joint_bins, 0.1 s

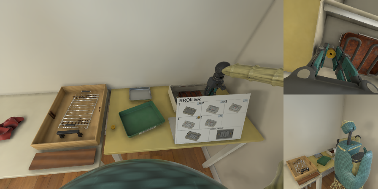R joints 104 65 54 89 97 66 -159, 740 -561 78, 0 0 -100, 1 100 0, 24. Torso joints 776. Base. Head -4 47. Camera 130 -7 764, 68 -5 -73, -7 -100 0

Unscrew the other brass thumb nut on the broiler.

128 128 128 128 128 128 128 0 128 128 128 128 128 128
